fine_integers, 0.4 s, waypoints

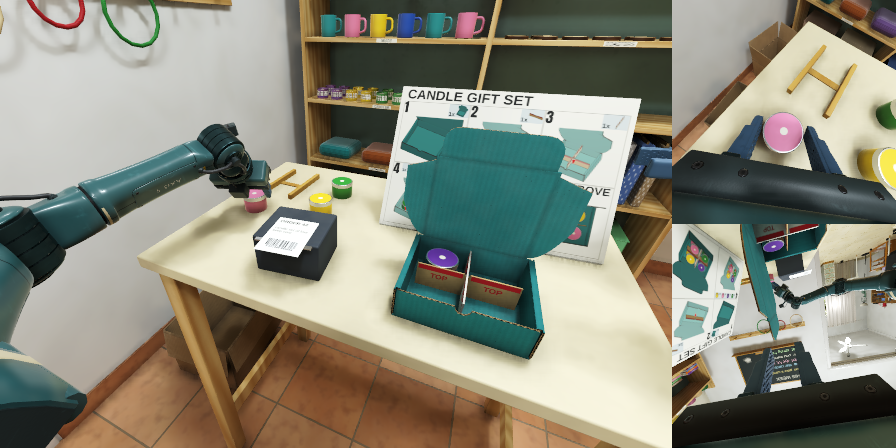R 577 -156 240, 0 100 -8, -100 0 -2, 30. L 631 489 45, 62 27 -74, 39 -92 -1, 58. Base. Head 25 32. Camera 111 37 372, 77 35 -53, 42 -91 0
57674,-15592,24026,-12729,12545,11597,2968,63078,48885,4517,-27415,-5475,-10627,5770,0,0,0,4299,5622

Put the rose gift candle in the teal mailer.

57676,-15595,24024,-12729,12545,11598,2968,63082,48878,4822,-27404,-5494,-10624,4305,-3,23,-1,4297,5623
